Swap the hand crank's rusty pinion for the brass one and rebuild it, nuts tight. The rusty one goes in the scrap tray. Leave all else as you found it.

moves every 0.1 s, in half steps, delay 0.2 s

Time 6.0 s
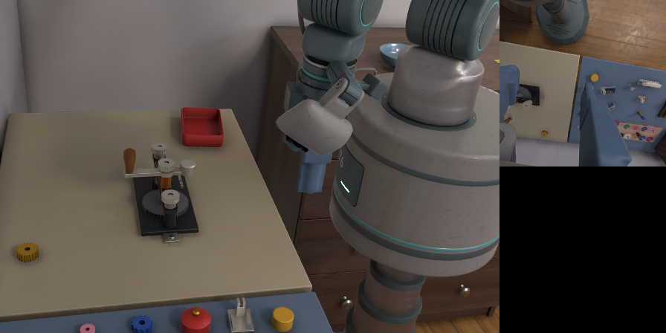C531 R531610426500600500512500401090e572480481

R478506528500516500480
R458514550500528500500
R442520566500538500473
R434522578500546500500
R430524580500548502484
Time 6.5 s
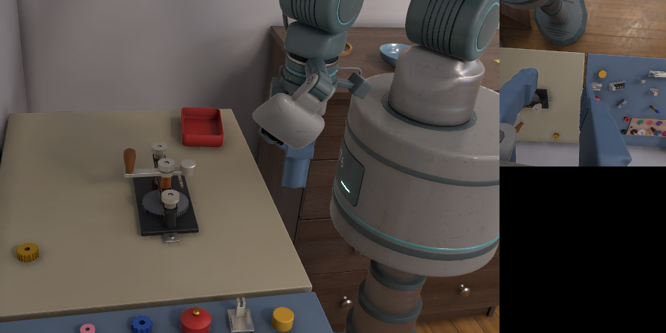C531 R525613433501600500498500400066e570480482

R432522580500546502500
R436522574500544502494
R450516558502534502500
R468508538502522502500
R486502520502510502500
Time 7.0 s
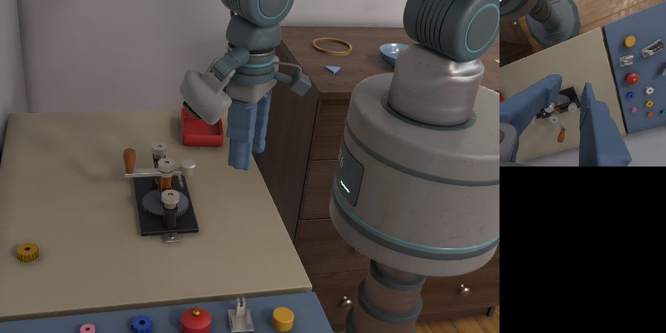C531 R508619452501600499458499409036e559482487

hold
hold
hold
hold
hold
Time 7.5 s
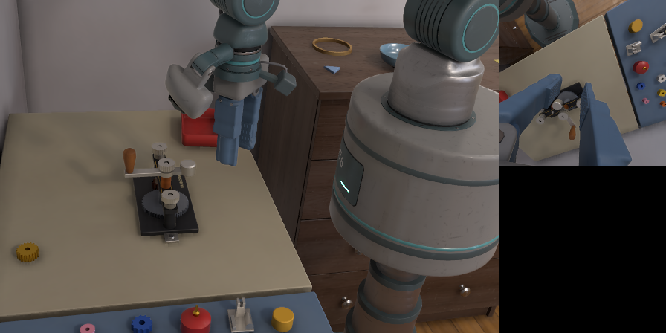C531 R505620455500600500452500412036e556483488

R502496504
R504494504
hold
hold
hold
hold
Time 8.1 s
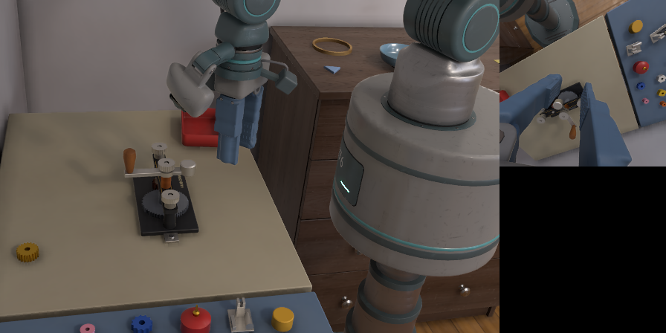C531 R505620455500600500452500412036e557483489

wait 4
R488504508498502502500
R474510514
R452518528498504502500
R434522540496504502500
R422528550494506502500
R418528554494506504500
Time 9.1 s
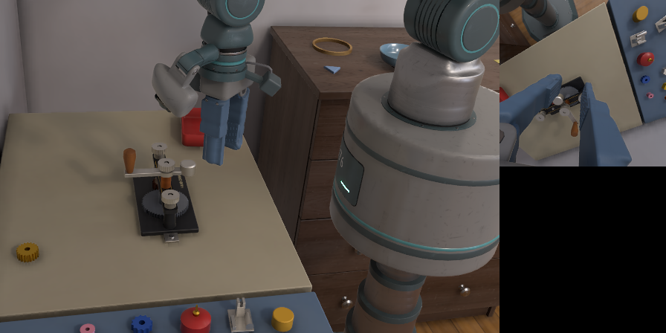C531 R498623459499600499451498413036e553485489

R420528552496506504500
R426524548498504504500
R446518536498502504500
R466510522498502504500
R486502510
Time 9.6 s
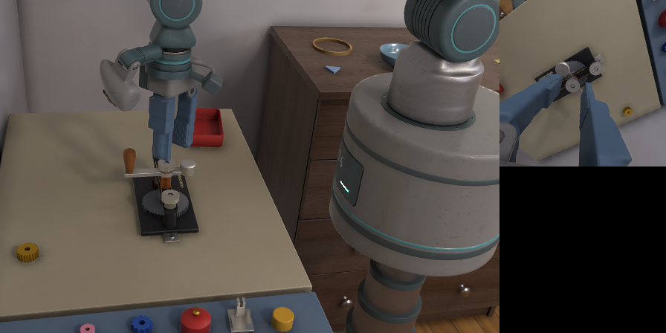C531 R477630471498600495447494415036e538492494

hold
hold
hold
hold
R506506498500498500500
R512514498500496500500
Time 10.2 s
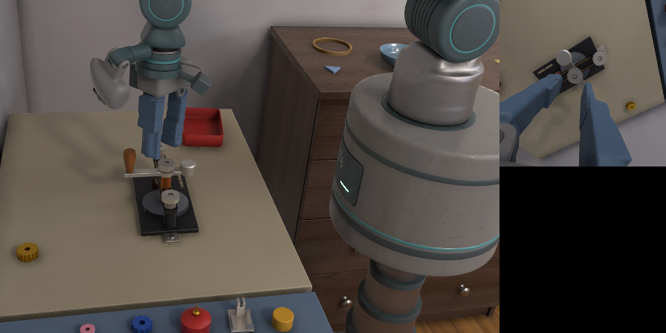C531 R474631473496600494446493416036e535494495

R510524498
R504526500
R502524500
R502516500500500500496
R504508502
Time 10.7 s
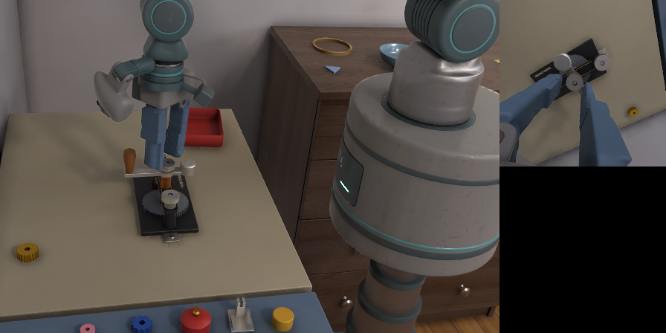C531 R475637473496600494448493415036e532496494

R502504504500500502479
R504500504
hold
R502498502
hold
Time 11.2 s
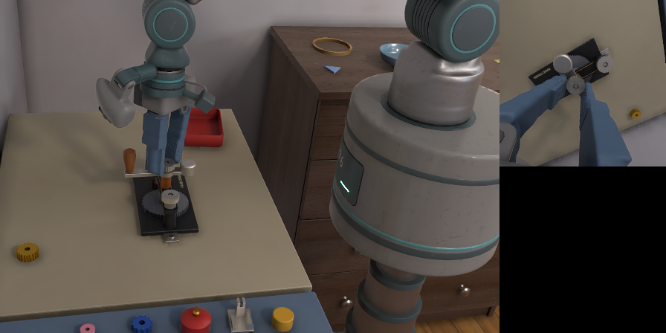C531 R475639473496600494448493415027e531497493

hold
R506498496500454500500
R510498490500408500500
R514498490500388500500
R516498492500388500500
R516498496500386500500
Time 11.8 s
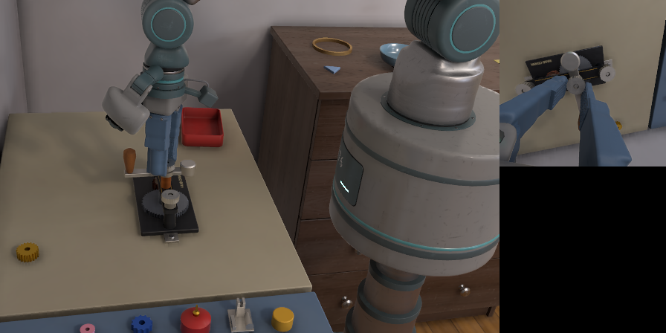C531 R476639472498600493486493401027e531497493

R518498500500386500500
R518498504500386500500
R516498506502394500510
R512498504500432500509
R506498502500480500500
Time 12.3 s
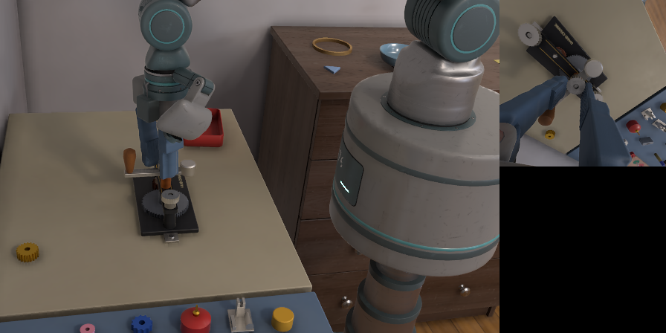C531 R481639471505600495577493436027e531498492

R498498498500542500500
R490498496500588500500
R486498498500610500500
R484498502500614500500
R484496504500614500500
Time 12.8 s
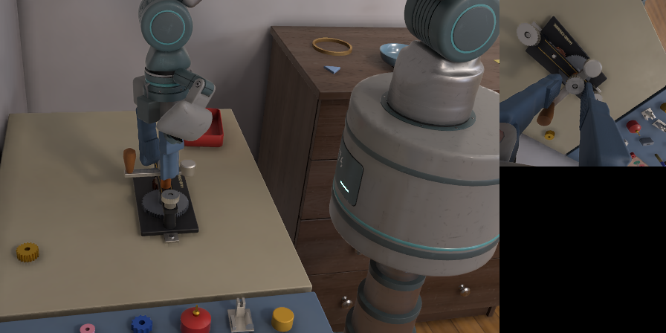C531 R480639470504600494562493422036e531498492

R484496506500612500500
R486498510500612502500
R490498514500606502484
R498498512500568500500
R502496506500520500500
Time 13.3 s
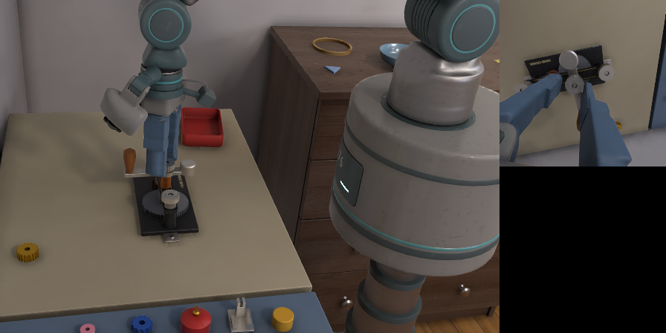C531 R476639472498600493467493406036e531498493

R506498498500460502500
R510498492500412502500
R514498492500390500492
R516498494500386500500
R516498496500386500500
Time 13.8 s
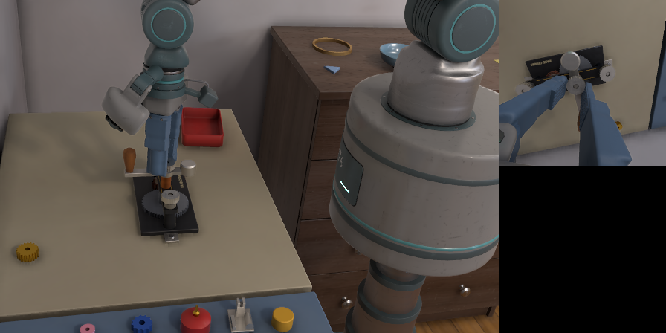C531 R476639472498600493486493401027e531497493

R518498500500386500500
R518498504500388500500
R516498506500394500510
R512498504500432500509
R506498502500480500500
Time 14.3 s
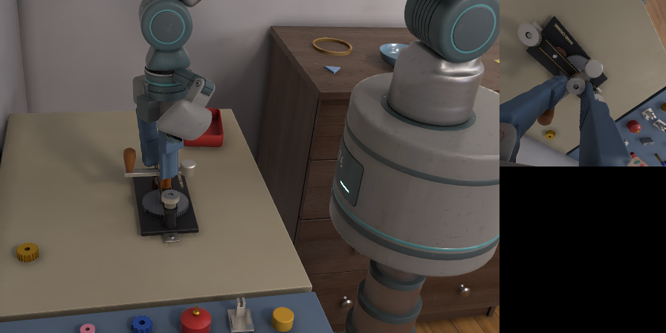C531 R481639471505600495576493436027e531498492

R498498498500540500500
R490496496500586500500
R486496498500610500500
R484498500500614500500
R484498504500614500500
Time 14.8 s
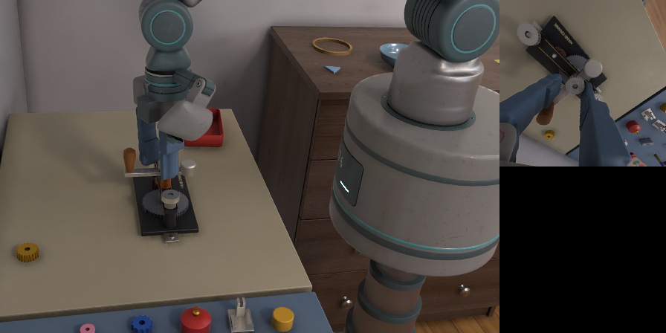C531 R480639470504600494563493422036e531498492

R484498508500614500500
R486496512500614500500
R490496514500606502484
R498498510500568502500
R502498506500518500500
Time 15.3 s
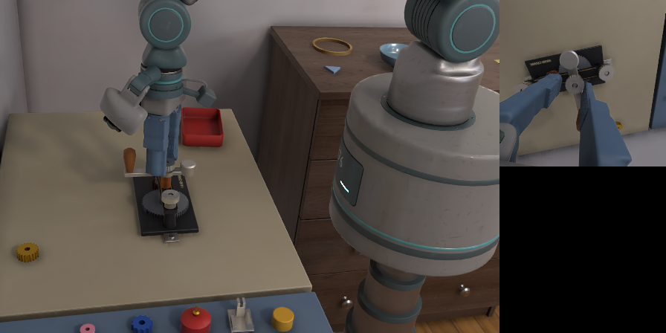C531 R476639472498600493466493406036e531498493

R506498500500458500500
R508496492500414500500
R512496492500390500500
R514496492500384500492
R516496496500384500500
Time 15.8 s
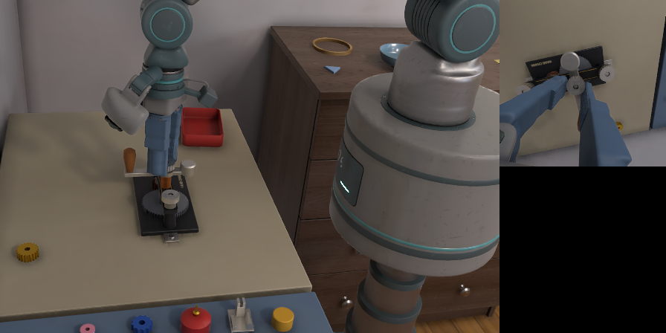C531 R477639472499600493485493401027e531497493

R516496500500386500500
R516496502498386500500
R516496504498392500510
R512496504500430500509
R506496500500478500500
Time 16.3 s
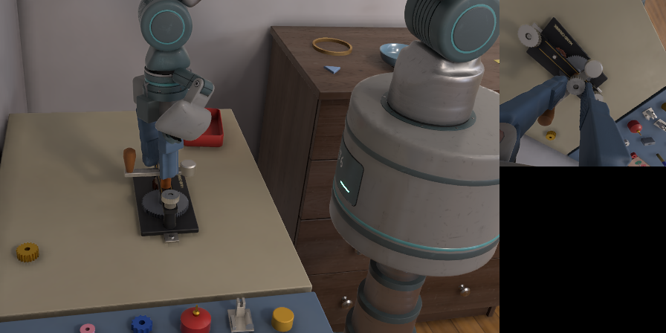C531 R481639471505600495576493435027e531498492

R498498498500540500500
R490498496500586500500
R486498498498608500500
R484498500498612500500
R484498506500614500500
